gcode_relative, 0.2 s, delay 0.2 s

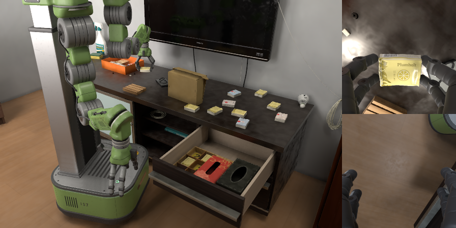R 318 -415 545, 0 0 -100, 0 100 0, 126, tips 18 -74 147, 18 74 147, -18 74 147, -18 -74 147. L 50 655 578, 0 1 -100, 98 17 0, 65, tips 18 40 147, 18 -41 147, -18 -41 147, -18 41 147. Base. Camera 687 -1204 1271, -21 86 -47, 97 24 0

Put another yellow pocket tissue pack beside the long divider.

T2 G91 G1 X48.7 Y-13.4 Z22.6 A-0.1 B0.2 C1.9 S62.7
